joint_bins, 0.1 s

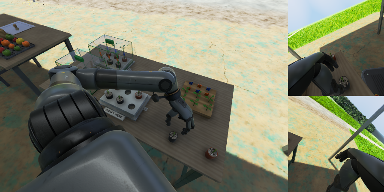R joints 59 93 -17 118 91 -93 44, 514 -304 1319, 0 0 -100, 100 0 0, 96, tips 17 -13 122, 29 106 123, 6 107 125, -18 107 121. L joints -1 70 -15 135 92 -64 -21, 368 177 931, -25 -10 -96, -38 92 0, 52, tips 17 -12 123, 27 -80 124, 6 -81 125, -13 -40 67. Torso joints 695. Base. Head 52 50. Camera 98 60 1446, 40 50 -77, 78 -62 0

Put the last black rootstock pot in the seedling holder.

128 128 128 128 128 128 128 255 128 128 128 128 128 128 128 128 128 128 128 128 128 127 125 127 126 129 127 138 128 128 128 128 128 128 128 128 128 128 128 128 128 128 128 128 128 128
